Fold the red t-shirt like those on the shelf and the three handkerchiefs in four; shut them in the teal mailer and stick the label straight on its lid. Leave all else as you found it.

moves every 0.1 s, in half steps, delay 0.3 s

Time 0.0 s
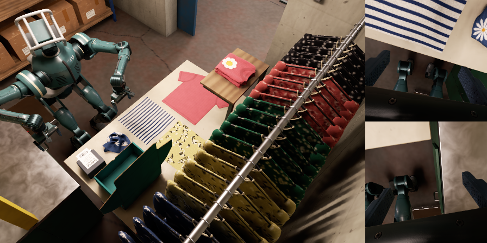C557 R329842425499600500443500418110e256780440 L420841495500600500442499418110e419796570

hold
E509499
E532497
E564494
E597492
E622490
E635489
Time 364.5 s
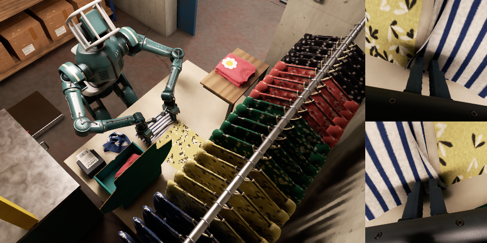C557 R462875447519597484574475437019e383804430 L501874489519597484426525563019e502809572

R506502495 L506502495
R505502496500500500507 L505502496500500500506
R506500495 L506502495
R505502496500500500506 L506502495500500500507
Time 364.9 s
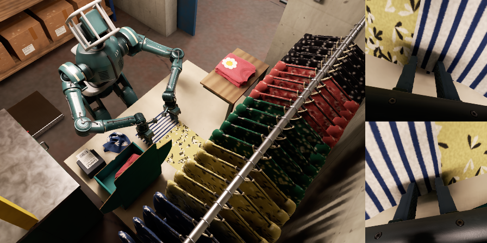C557 R462875446518597485574476437030e384804431 L501873488519597484426524563031e502808571

R506502495 L506502495
R505502496 L505502496
R505502496
hold
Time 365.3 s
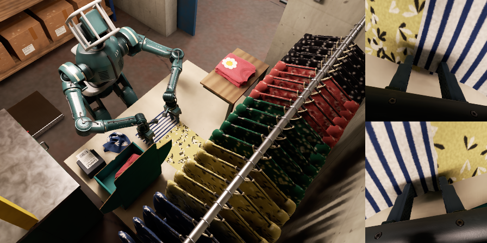C557 R464874445519597485574476437043e384803431 L503873487518597484426524563043e502808570

L502504499
hold
hold
R492492507503500503487 L494494508503500503487
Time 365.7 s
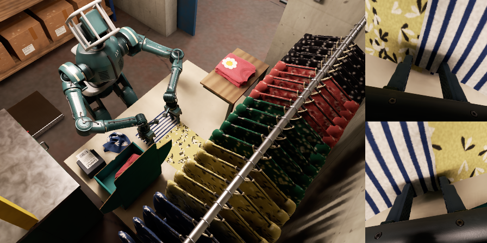C557 R464874445519597485574476437043e385803431 L503873487518597484426524563044e502808570

R483482514504500507470 L486484515505500506470
R479482518504500507500 L480482517505500509500
R477488520507500508500 L477488520506500510500
R477496522508500509500 L474496522508500509500
R476502524509500511500 L471502522508500509500
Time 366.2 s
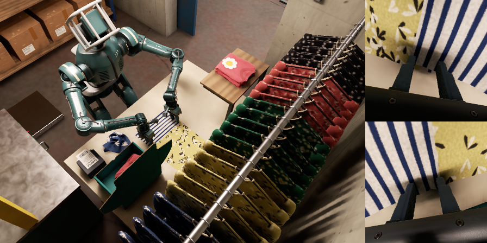C557 R462872447515598486575480437024e384802431 L501871489515598487425520563026e502807571

R473504526509500511500 L470504523509500511500
R473504526509500511487 L471504522509500511487
R476508524508500509500 L473508521508500509500
R479514521507500508500 L474514519507500508500
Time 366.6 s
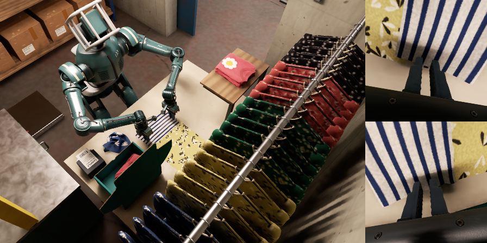C557 R457871452508599493576489436013e383802430 L495870494508599492424511564014e503807572

R482520519505500506500 L479518515507500508500
R488522513505500506500 L485520510
R494516508 L491516505503500503500
hold
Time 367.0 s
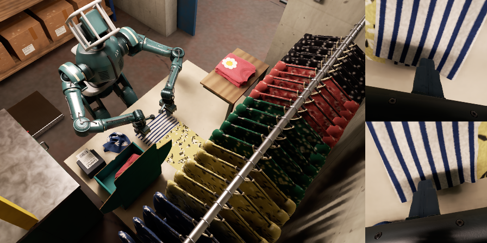C557 R451874457502600498576497435000e382804430 L489872498501600498424502565000e502809573

hold
hold
hold
R502498499 L500498500
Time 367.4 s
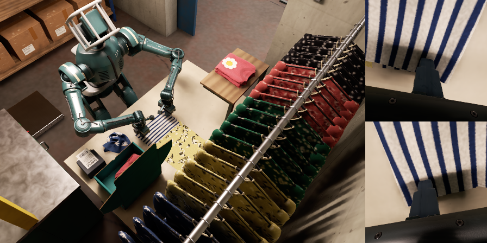C557 R450876458500600500576500435000e382805431 L488875499499600500424500565000e502810573

R502496499 L500498500500500497500
L503500500
R500500500
R500502500 L500502500
hold
R497502503 L495502504
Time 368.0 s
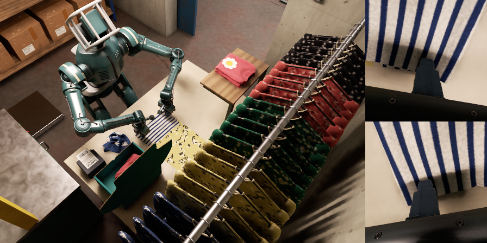C557 R450876458500600500576500435000e382805431 L488875499501600500424501565000e502810573

R494502505 L492502507
R494502505 L492502507
R494502505 L492502507
R494502505 L491502508
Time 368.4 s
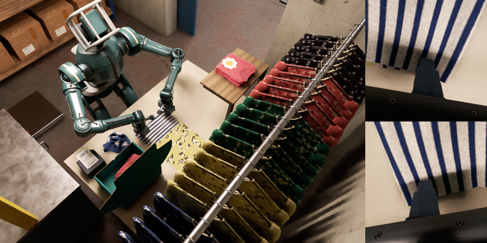C557 R450876459500600500576500435000e382805430 L487875500501600500424501565000e502810573

R494502505 L491502508
R494502505 L491502508
R494502505 L491502508
R492502507 L491502508
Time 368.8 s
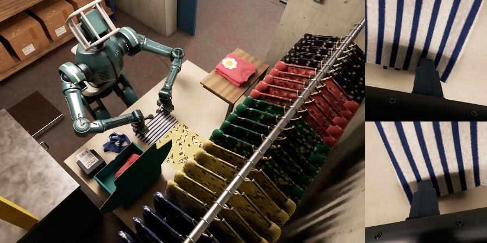C557 R448876460500600500576500435000e381806430 L485875501501600500424501565000e502810574

R492502507 L492502507
R493502504 L492502507
R493500504 L491502508
R495502504 L492502507
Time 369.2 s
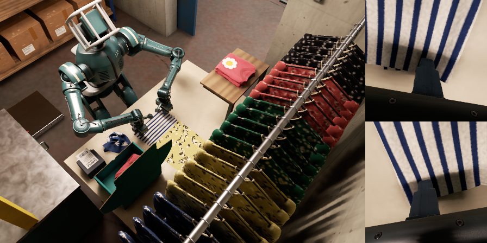C557 R447876461500600500576500435000e381806430 L484875503501600500424501565000e503811575

R497502503 L494500505
R497500503
L500502500
hold
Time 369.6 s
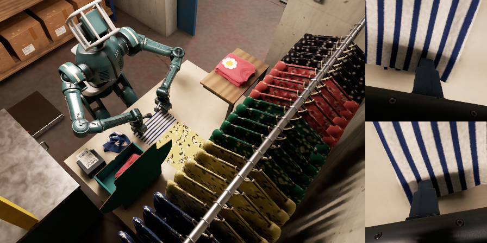C557 R446876462500600500576500435000e380806430 L482875504501600500424501565000e503811576

hold
L500502500
R498502504 L495502504
R495502507 L492500507501502502500
R492500507 L492502507
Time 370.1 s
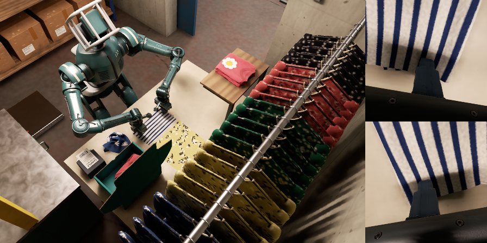C557 R445876462500600500576500435000e380806430 L482875505501600500424500565000e503811576

R492502507 L492502507
R491502508 L491502508
R489502509 L489502509
R489502509 L489502509
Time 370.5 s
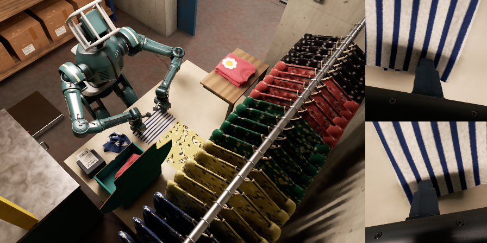C557 R444876464500600500576500435000e379806429 L480875506500600500424500565000e503811577

R489502509 L489502509
R490502506 L491502508
R490502506 L491502508
R492502507 L491500508
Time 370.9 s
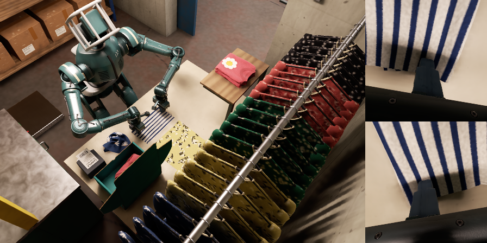C557 R442876466500600500576500435000e378806429 L478875508500600500424500565000e503811578

R492502507 L492500507
L495502504
hold
hold
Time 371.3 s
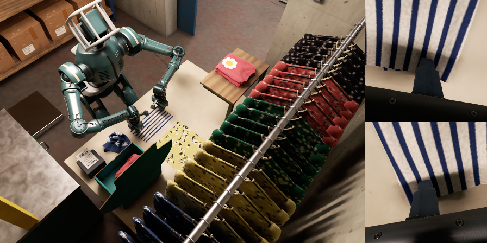C557 R440876467500600500576500435000e378806429 L476875509500600500424500565000e503811579

hold
R503484495501500502529 L506484495498498501529
R509470487 L515470490
R523474478 L526474481
R532488470 L533488474
